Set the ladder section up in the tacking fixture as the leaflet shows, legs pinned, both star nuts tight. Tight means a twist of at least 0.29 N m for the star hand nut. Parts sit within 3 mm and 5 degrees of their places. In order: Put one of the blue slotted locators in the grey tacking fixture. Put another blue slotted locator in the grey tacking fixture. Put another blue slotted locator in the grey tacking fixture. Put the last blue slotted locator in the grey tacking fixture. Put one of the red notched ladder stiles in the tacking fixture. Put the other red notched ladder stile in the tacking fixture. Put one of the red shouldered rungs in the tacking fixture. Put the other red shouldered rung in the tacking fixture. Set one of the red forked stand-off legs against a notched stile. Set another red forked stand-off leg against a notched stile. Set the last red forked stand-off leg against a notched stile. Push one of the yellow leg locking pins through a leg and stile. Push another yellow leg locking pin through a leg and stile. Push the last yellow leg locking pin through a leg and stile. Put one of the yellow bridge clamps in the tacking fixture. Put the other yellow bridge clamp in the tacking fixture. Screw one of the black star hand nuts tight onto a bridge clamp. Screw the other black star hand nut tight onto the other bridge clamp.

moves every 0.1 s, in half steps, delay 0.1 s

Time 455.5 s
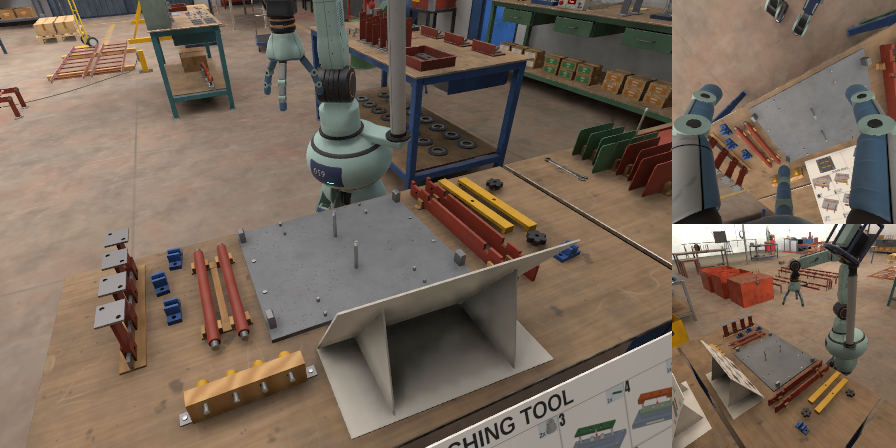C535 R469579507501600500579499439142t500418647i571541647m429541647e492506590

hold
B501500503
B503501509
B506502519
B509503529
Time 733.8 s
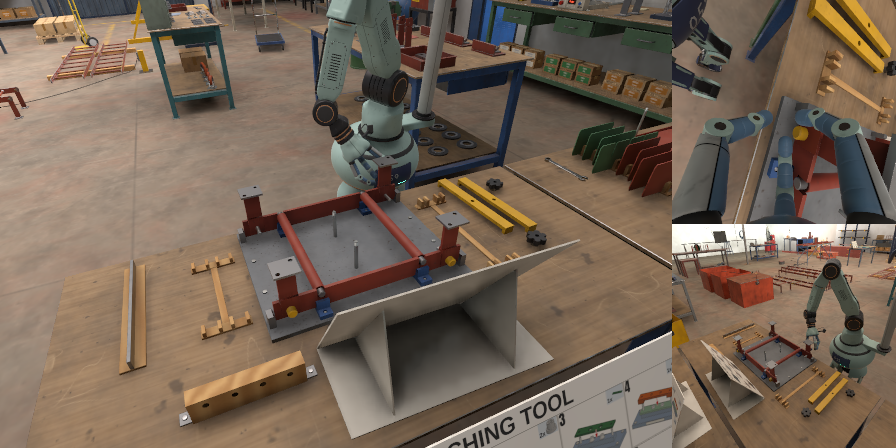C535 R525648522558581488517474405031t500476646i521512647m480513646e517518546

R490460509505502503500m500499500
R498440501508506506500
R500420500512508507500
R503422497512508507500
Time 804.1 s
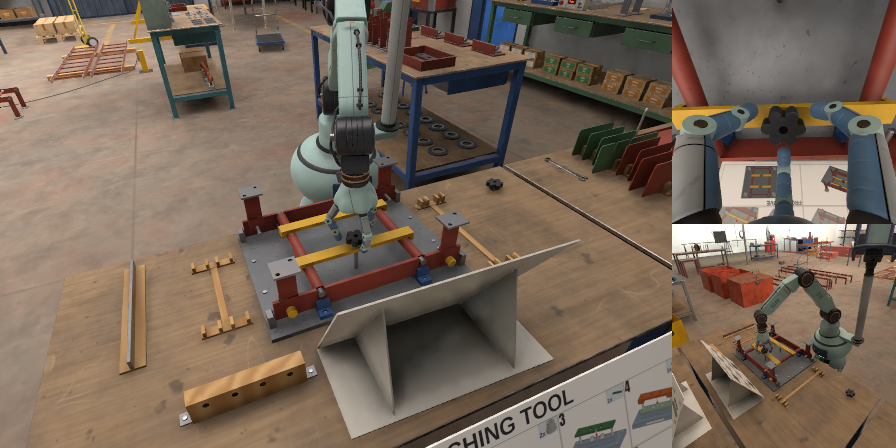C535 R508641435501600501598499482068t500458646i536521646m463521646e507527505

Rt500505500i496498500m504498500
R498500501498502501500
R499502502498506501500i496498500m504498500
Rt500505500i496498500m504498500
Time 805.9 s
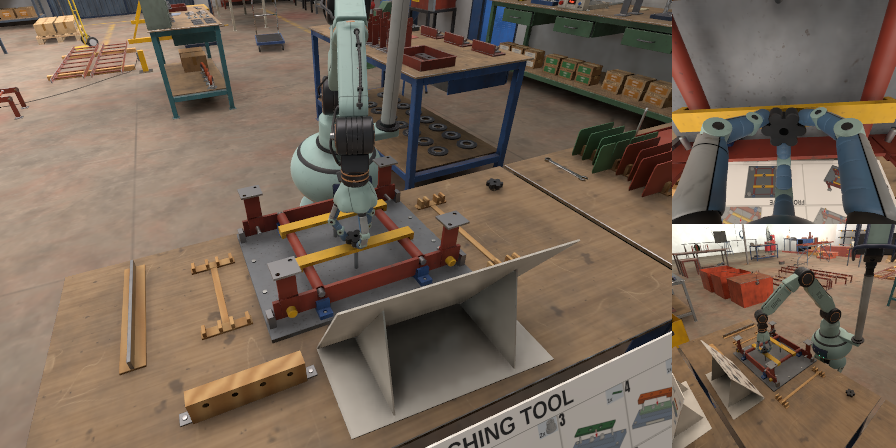C535 R507641435501600500598499479035t500475646i522513646m478513646e507527506

hold
hold
R500500500500510500500
R501500502500520500500
R501500502500532500500t500519491i477487487m521486488
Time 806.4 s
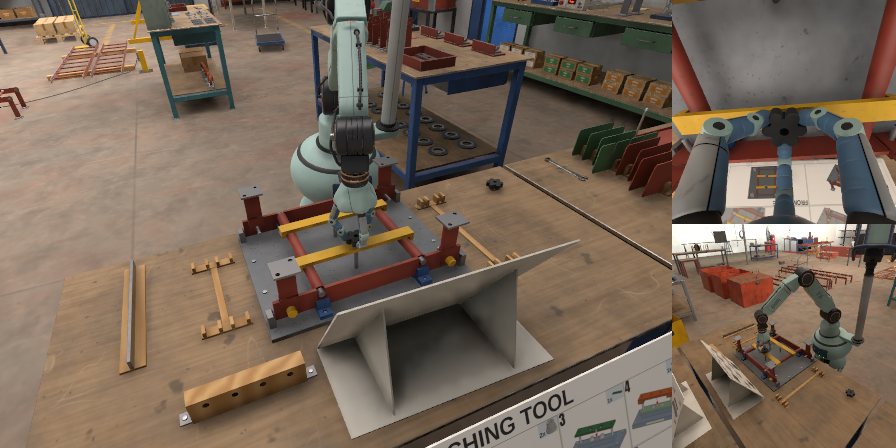C535 R507641435501600500597499474034t500475646i522512646m479514646e507527506

R501500502500544500500t500522490i474486485m524484486
R501500502500556500500t500524488i470485482m526482483
R501500502500562500500t500525487i469485481m527481482
R502500501500550500500m526481483
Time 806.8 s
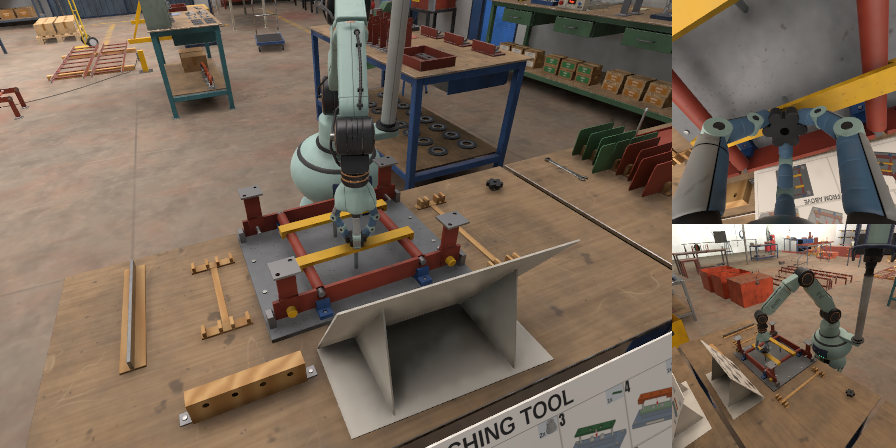C535 R507641435500600500582500443033t500476646i523511646m480514645e507527506

R500500500500500500500i468486481m525480483
hold
hold
hold
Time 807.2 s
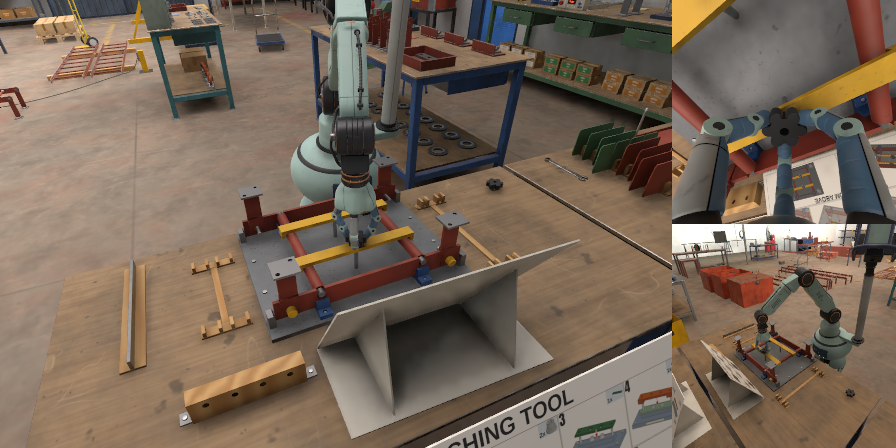C535 R507641435500600500579500439033t500476646i522512646m480513645e507527505

hold
R500500500500502500500
R500500500500510500500
R500500500500516500500
R500500500500520500500i469487482
R501500502500522500500
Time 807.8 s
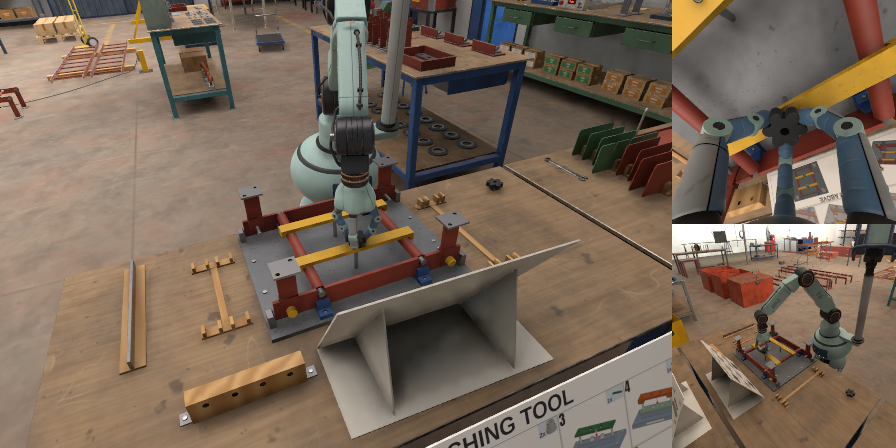C535 R507641435500600500575500434033t500476646i523511646m481514645e507527505

R501500502500522500500i467488481m523478483
R501500502500522500500
R501500502500522500500i466489481
R501500502500522500500
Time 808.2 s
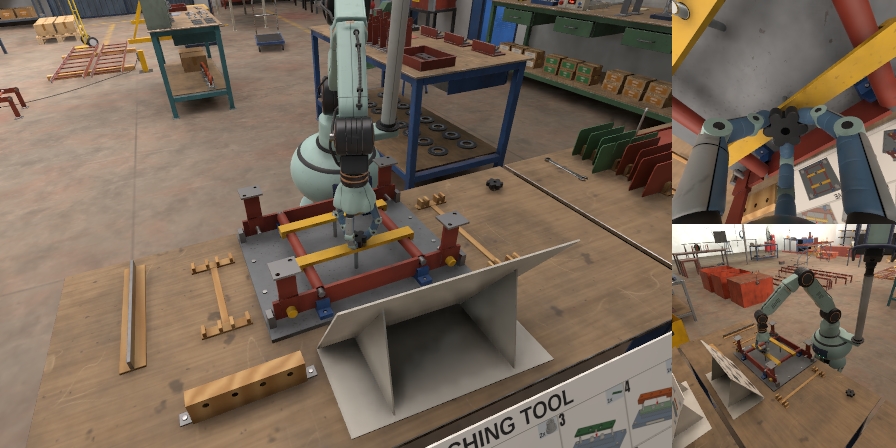C535 R507641435501600500565500424033t500476646i524511646m481515645e507527505

R502500501500518500500
R502500501500514500500i466490481m522476483
R502500501500512500500
R501500502500510500500
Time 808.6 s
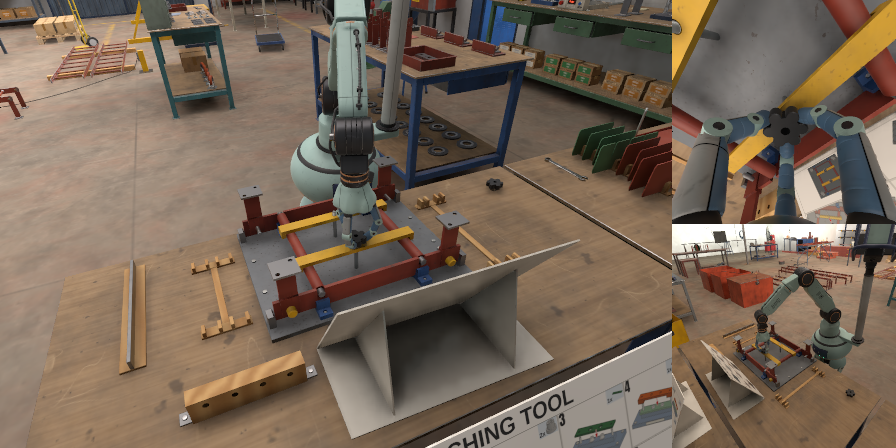C535 R507641435501600500557500418033t500476646i524511646m481515645e507527505

R501500502500510500500t501524487i465491481m521475483
R502500501500512500500
R502500501500512500500
R502500499500512500500
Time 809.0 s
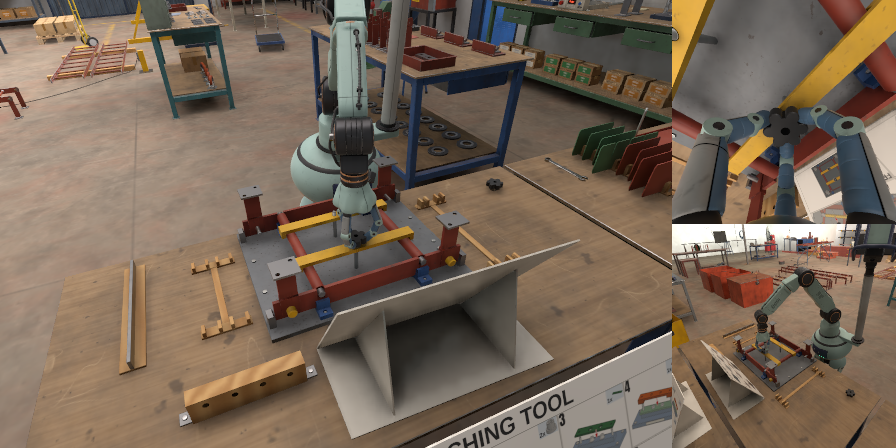C535 R507641435501600500553499415033t500476646i523511646m481515645e507527506

R502500499500510500500t501524488i464492481m521474483
R501500502500512500500
R501500502500512500500
R502500499500510500500t501524488i464493481m520473483
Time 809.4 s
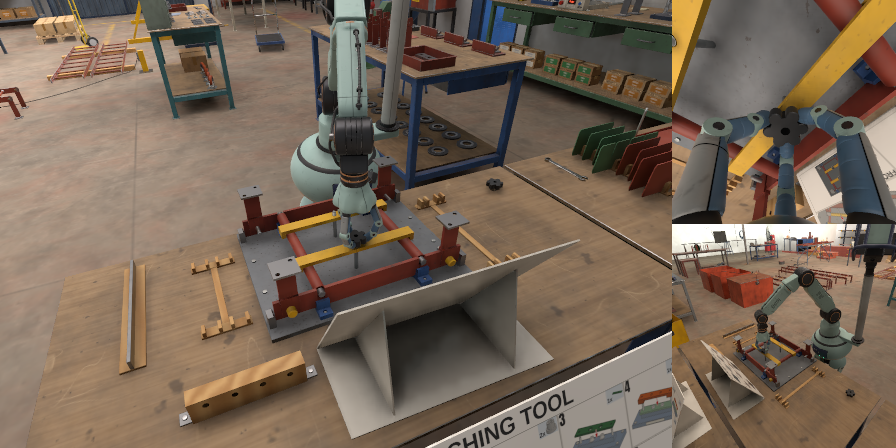C535 R507641435501600500548499412033t500476646i523511646m481515645e507527506

Rt501524488
R500500500500508500500t501525488i463494481
Rt501525487i463494480m520472482
Rt501524487
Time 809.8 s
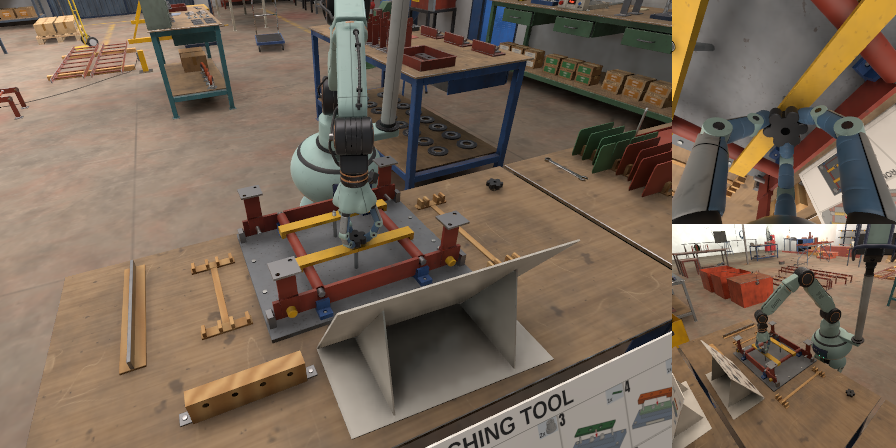C535 R507641435501600500546499411033t500476646i523511646m481515645e507527505

Rt501524487i463495480m519472482
Rt501524487
Rt502524487m519471482
Rt502524487i463495480
Rt502524487
Rt502524488
Rt502524488i462496480m519471482
Rt502524488
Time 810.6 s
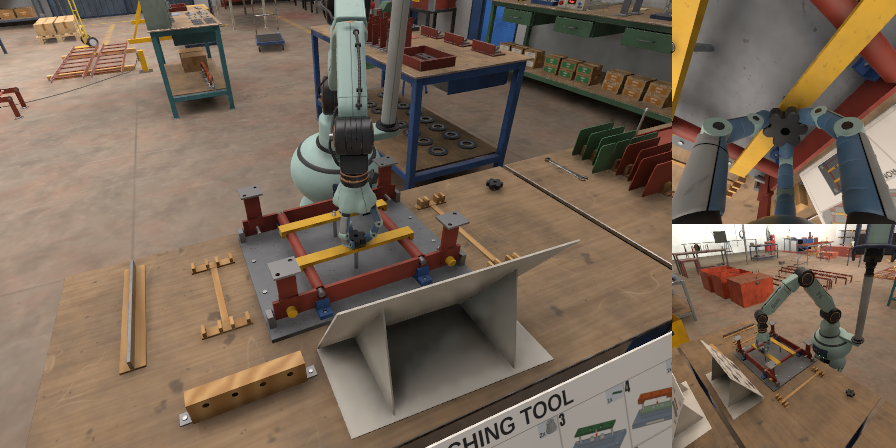C535 R507641435501600500546499411033t500476646i523512646m481515645e507527506

R500500500t502524488m519470482
Rt502524488
Rt502524488
Rt502524488i462496480m519470482
Rt501519492i469494485m518478487
Rt500507498i490498497m506493497
Rt500499500i501500500m499500500
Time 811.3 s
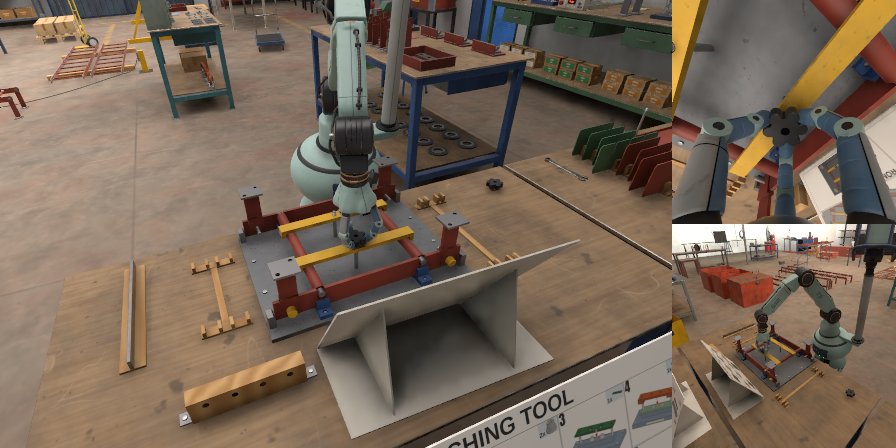C535 R507641435501600500546499411034t500476646i523512646m481515646e507527506

R500500500t500497500i502502500m497501500
Rt500495500i503503500m495502500
Rt500492500i505505500m491502500
Rt500492500i505506500m491501501
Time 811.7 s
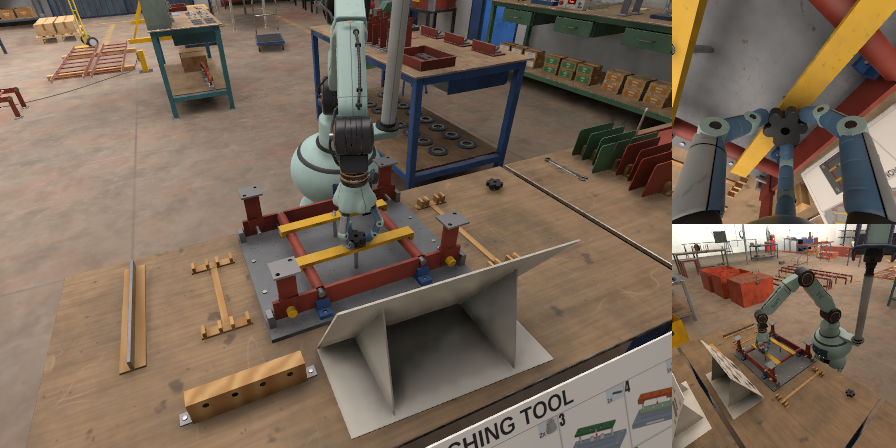C535 R507641435501600500544499410042t500472646i527513646m477517646e507527506

Rt500495500i503504500m494500501
Rt500499500i501501500
hold
Ri499499500
Rm501500500
hold
R500496500t500493500i505503500m495503500
R500482500t500492500i507504500m493504500
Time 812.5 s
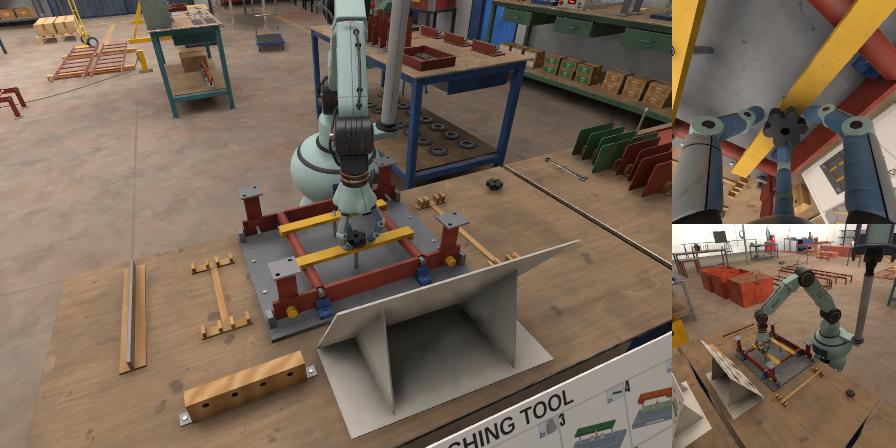C535 R507641435501600500544499410052t500466646i529517646m470517647e507527506

R502466501
R510462508
R521468517500502500500
R545478536501506502500
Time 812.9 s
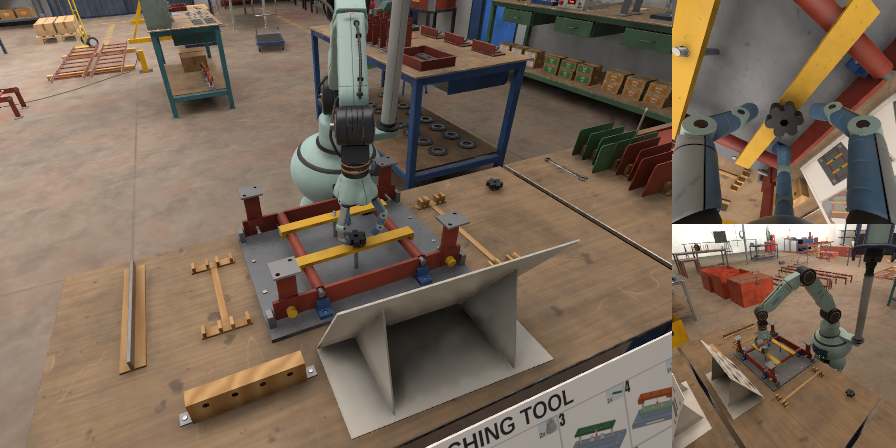C535 R508635436501600500544499410067t500458646i536520646m464521647e507524509

R565482551501508502500
R571488556500508500500
R566494553501510498500
R569498556501512498500
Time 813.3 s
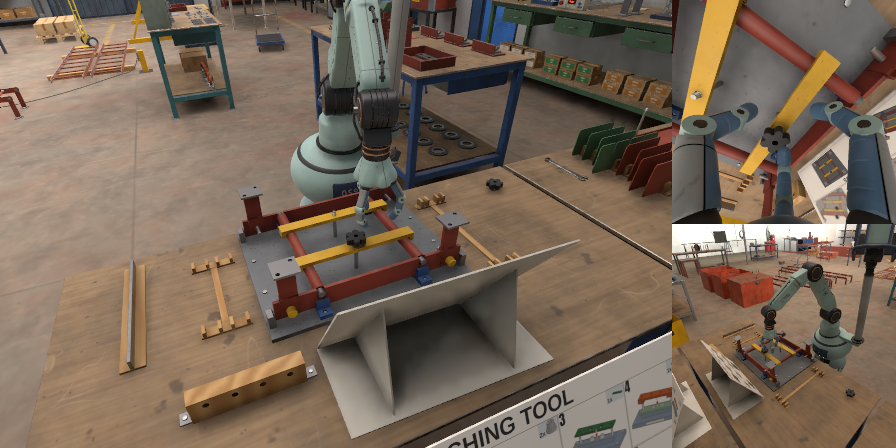C535 R520631446500600499539499408068t500458646i536521646m464521647e511519517

R579500562502512499500
R583498565500514500500
R586500566500516500500
R586500568502518499500
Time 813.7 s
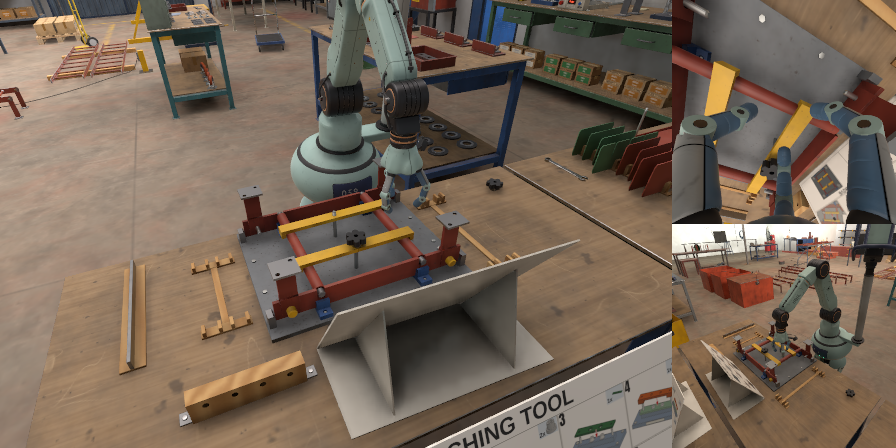C535 R537631459500600499529499404068t500458646i536521646m464521647e516515525

R584500567501518498500
R586500566501518498500
R586500568501518498500
R586500568501518498500
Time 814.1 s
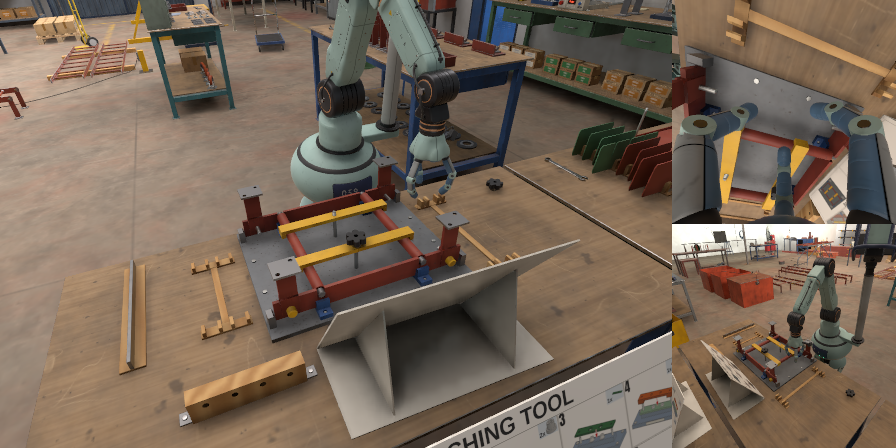C535 R556631474500600500516500401068t500458646i536521646m464521647e520514531

R586502568502518499500
R586502566502518499500
R588500566499518498500
R588500568499518498500
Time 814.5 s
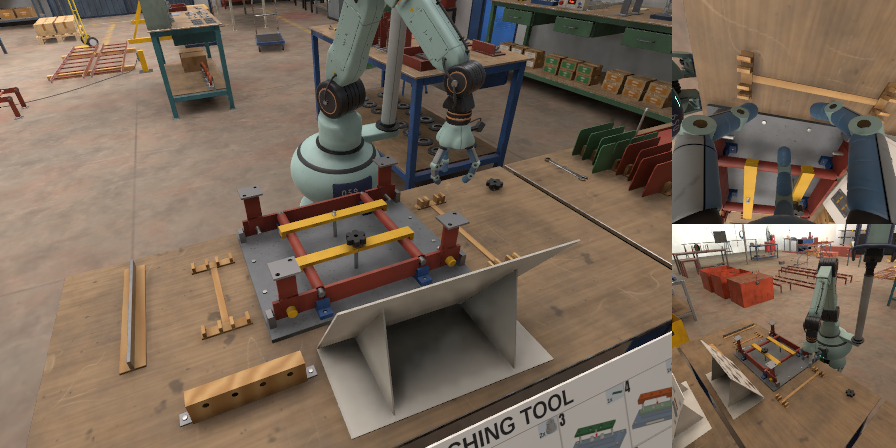C535 R575631489499600500502500400068t500458646i536521646m464521647e526514535

R586500568501518498500
R586502566501518498500
R588502566501518498500
R588508568502516499500
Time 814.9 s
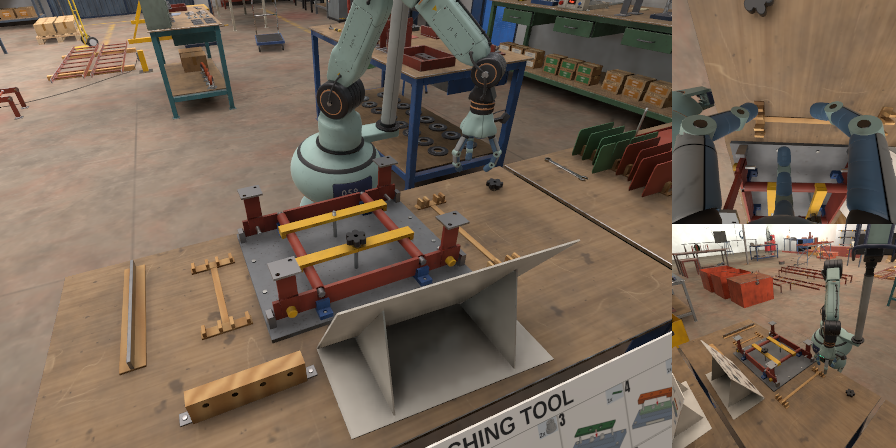C535 R595631504499600499488499401068t500458646i536521646m464521647e534516537

R583516565502514499500
R576524559501512498500
R562528548501510498500
R544530534501508498500
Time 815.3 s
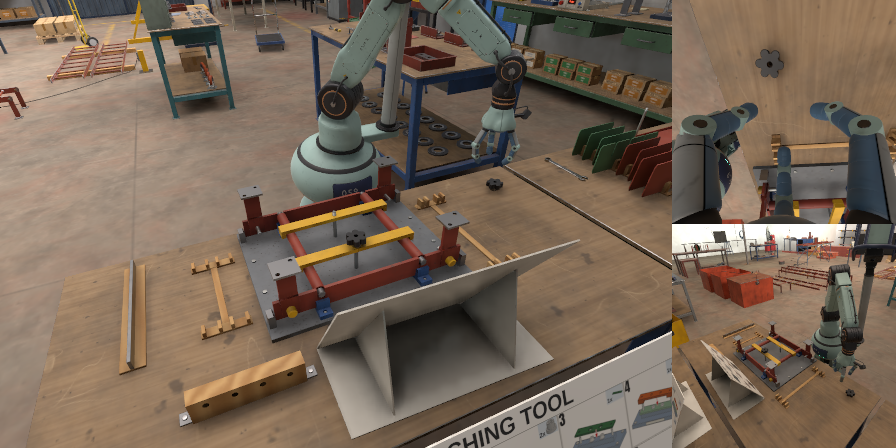C535 R613634518499600500477500403068t500458646i536521646m464521647e546520539

R531532523499506498500
R526546520500506500500
R524560519502506499500
R516560512
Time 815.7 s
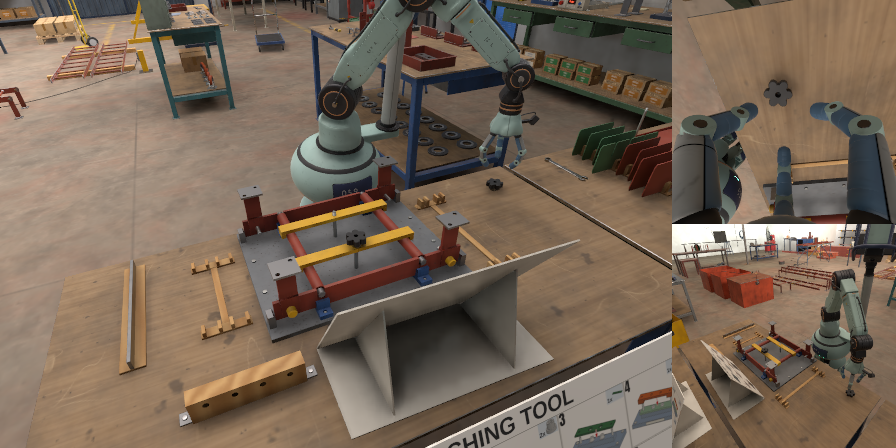C535 R621642524499600500471500404068t500458646i536521646m464521647e555526540

R507550504499502498500
R500528500
hold
hold
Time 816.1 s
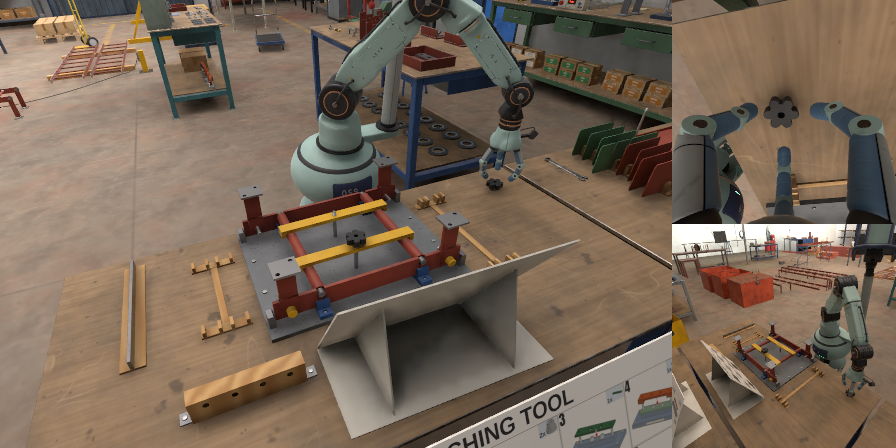C535 R623653526499600500469500405068t500458646i536521646m464521647e561531539

hold
R499518504t500505500i496498500m504497500
R498536507501500498500
R499540504m504497500
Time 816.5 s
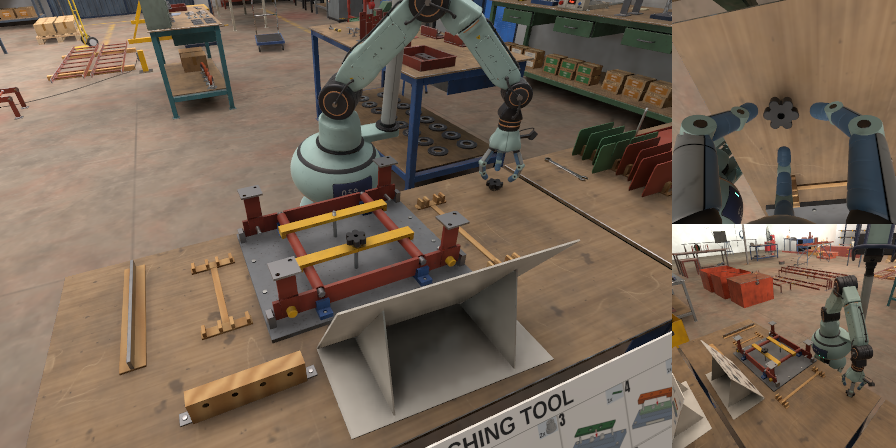C535 R623654526500600500469500405067t500459646i536521646m464521647e561531539

R499536502t500505500i496498500m505497500
R500520500t500505500i496498500m505498500
R500506500i496498500m505498500
Rt500505500i496498500m505498500
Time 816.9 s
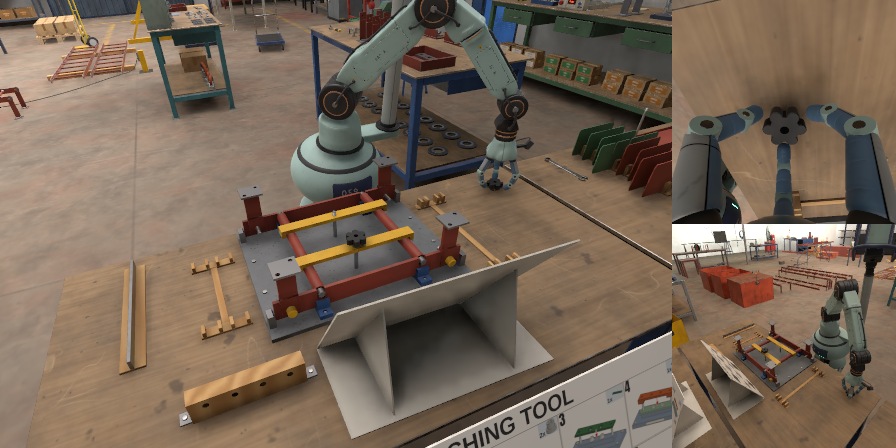C535 R623662527500600501469501405054t500466646i531518646m470517647e564535538

Rt500505500i496498500m504497500
Ri496498500m504497500
Rt500505500i496498500m504497500
Rt500504500i496498500m505497500
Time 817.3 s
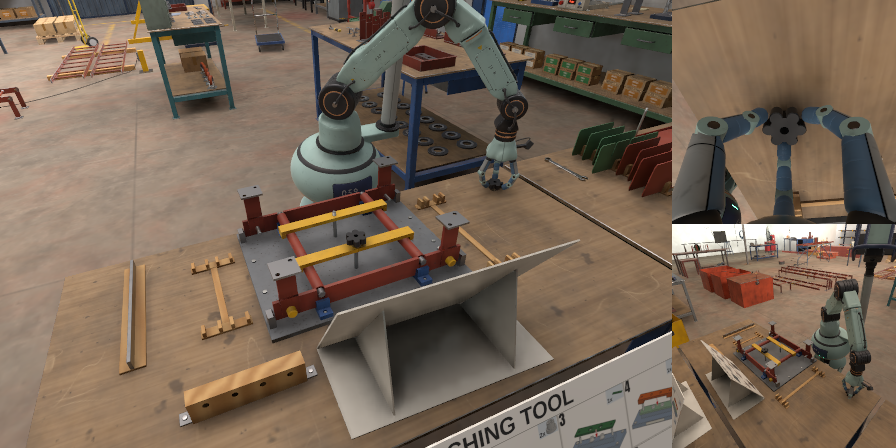C535 R623661527501600501469501405043t500471646i527516646m475515647e564535538

Rt500504500i496498500m505497500
Rt500499500i496497500m500500499
Rt500503499i497498499m505497498
Rt500510496i489493495m513492494
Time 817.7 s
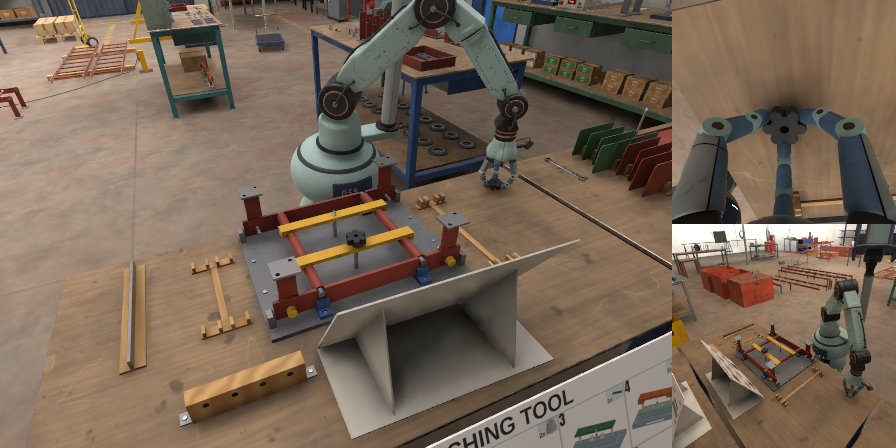C535 R623661527501600501469501405039t500473647i524514647m476514647e564534538

Rt500517493i483490491m521488490
Rt500517493i481489490m522488489
Rm521488489
hold
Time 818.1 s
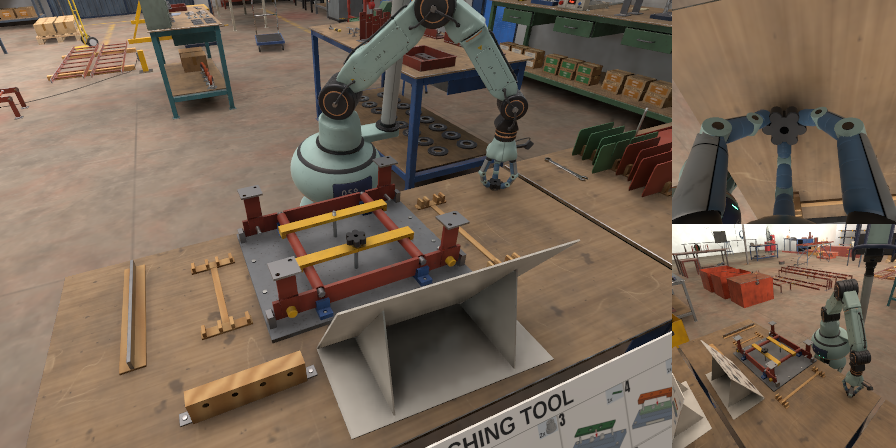C535 R623662527501600501469501405034t500475646i522513646m479513646e564535538

Rm520487489
R500496500
R500478500
R498456501
R493432498
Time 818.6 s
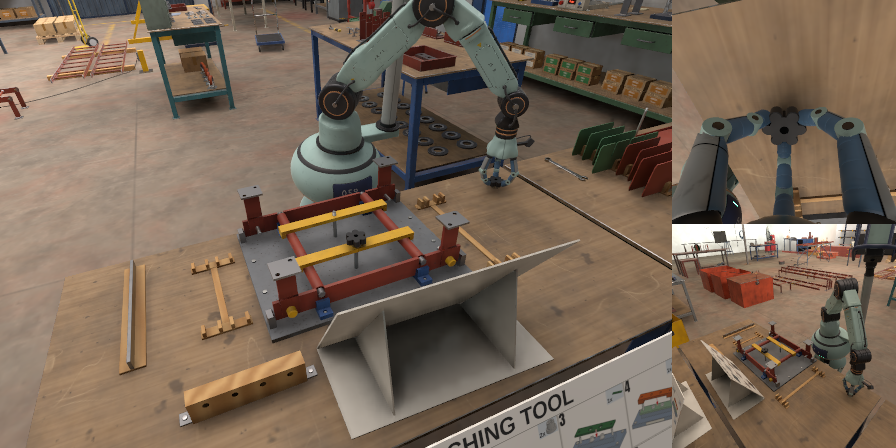C535 R623658527501600501469501405034t500475646i522513646m479513646e563533538

R486418493
R476420488
R465430484
R453440477i481491491m519487489
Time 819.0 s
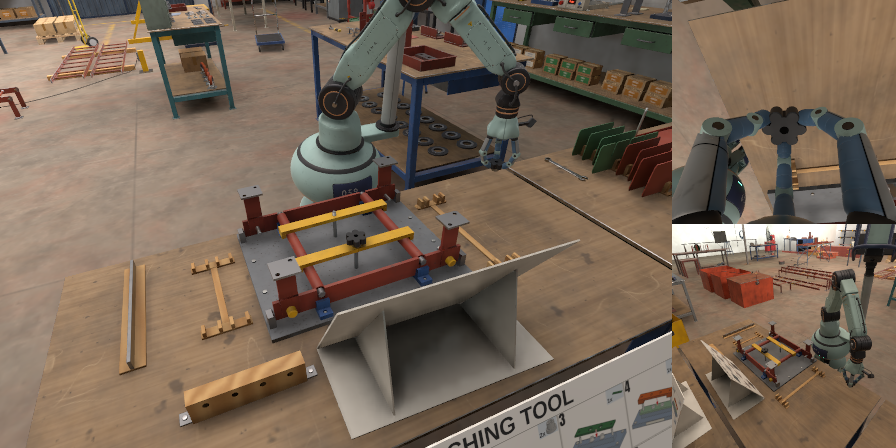C535 R619641525501600501469501405034t500475646i522512645m479513646e553525540

R443448472499502502500
R429460467
R417470462
R410482458
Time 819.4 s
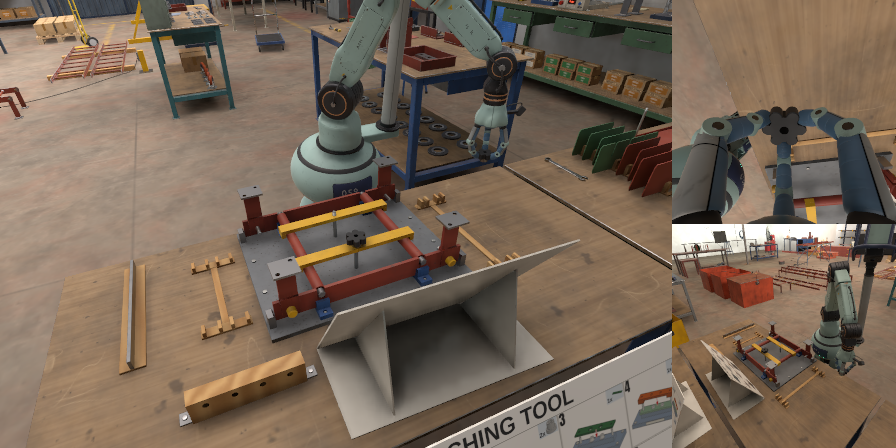C535 R605631519501600500469500405034t500475646i522513645m478512646e540517541

R408492456
R408498456501500502500
R406500457
R406500457
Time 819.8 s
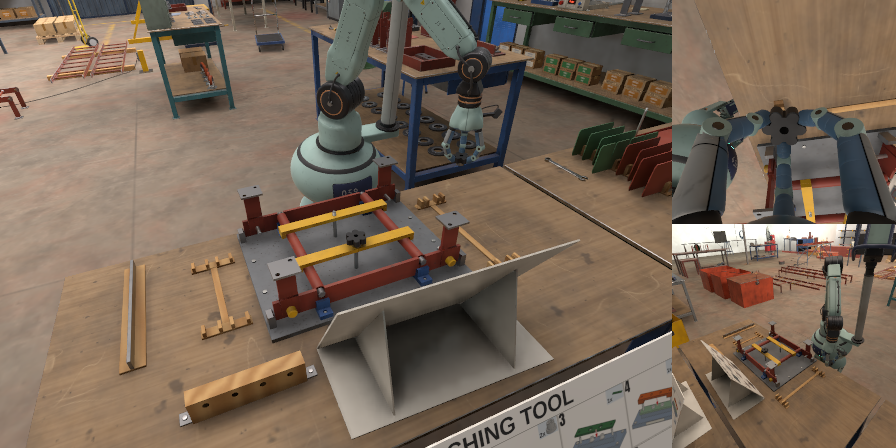C535 R584629509501600501469501405034t500475646i522513645m478512646e526512542

R406500457
R406500457
R406500457
R405500455
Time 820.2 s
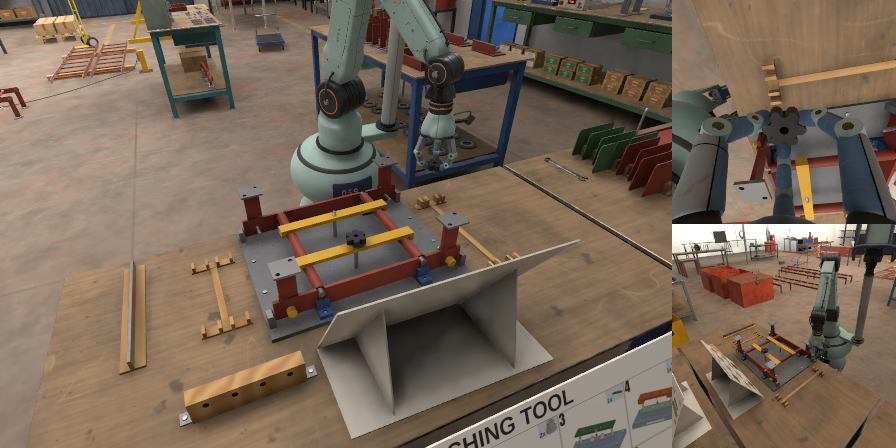C535 R563629500501600501469501405034t500475646i522513645m478512646e516509544

R407500454499502502500
R405500455
R407498454
R405500455i482491492m519486490
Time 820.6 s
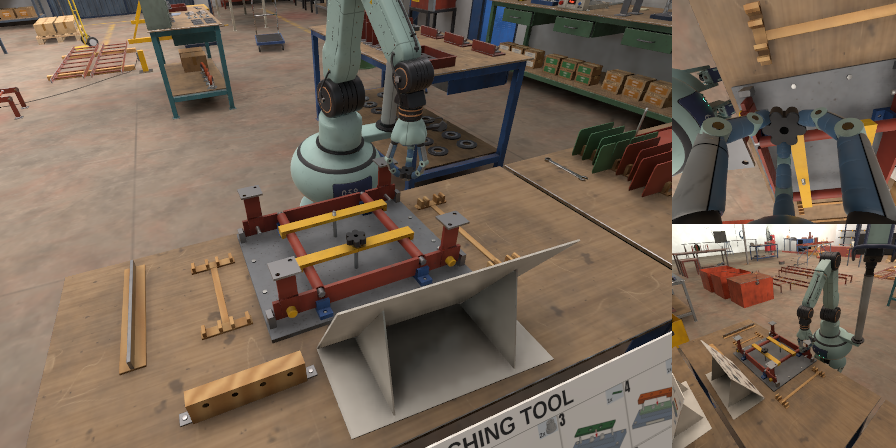C535 R542629490501600500468501405034t500475646i522513645m478512646e510508546

R406500457
R405500455
R405500455
R407502454
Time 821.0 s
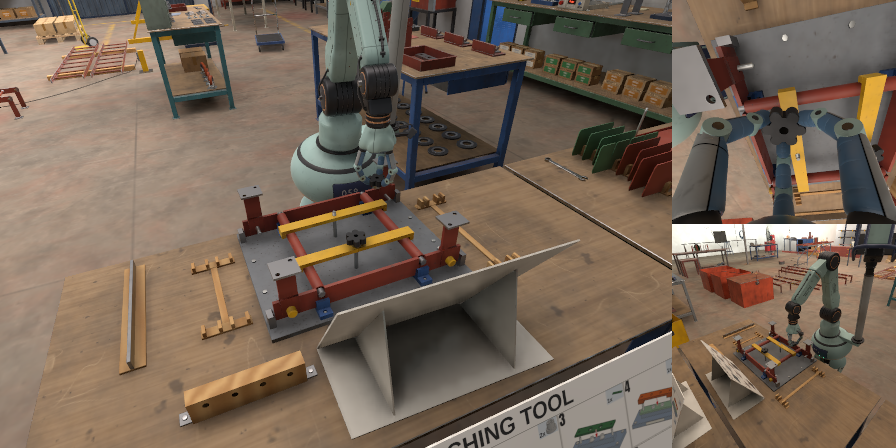C535 R519629479501600500468501405034t500475646i521513645m478512646e508508544

R407500454
R412500457
R424500462
R445502473
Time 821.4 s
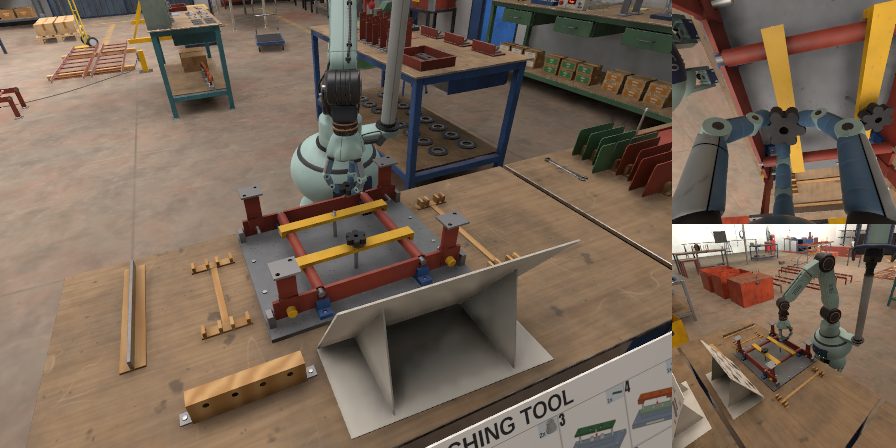C535 R502629471501600500468500405034t500475646i521513645m478512646e506509539

R469502483
R485506491
R493510496
R497508497501502502500
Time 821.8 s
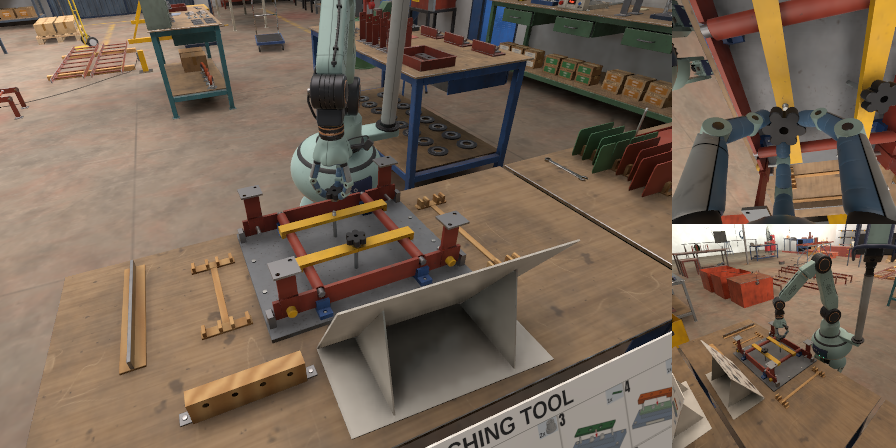C535 R495630468501600500468500405034t500475646i521513645m478512646e504511535

Ri483490492m520487489
hold
hold
R498514499500498500500
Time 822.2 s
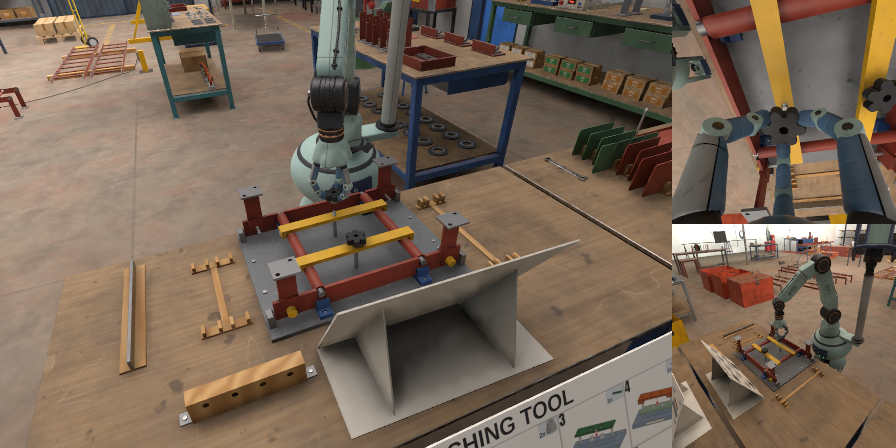C535 R495630468500600500467500406034t500475646i521513645m478512646e504511534

R497528497502496499500
R499530498502496499500
R499526498500496500500
R500522500500498500500
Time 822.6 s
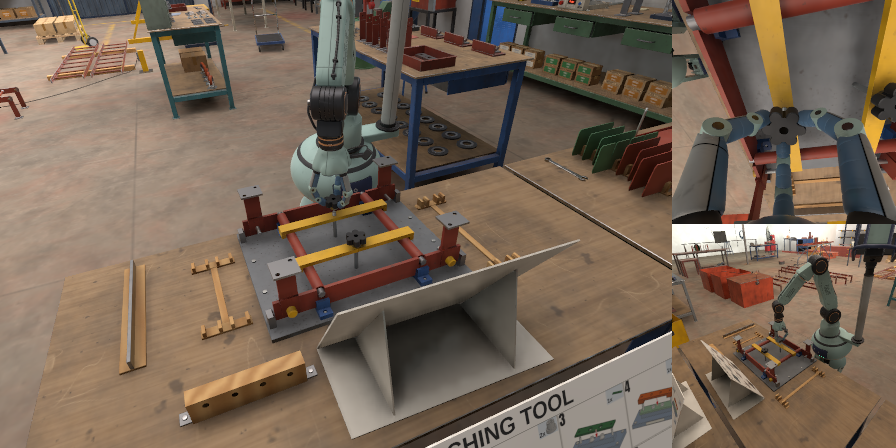C535 R495636468500600501470501405034t500475646i521513645m478512646e504512530

R500518500
R500510500500504500500
R500502500500510500500
R500502500500520500500
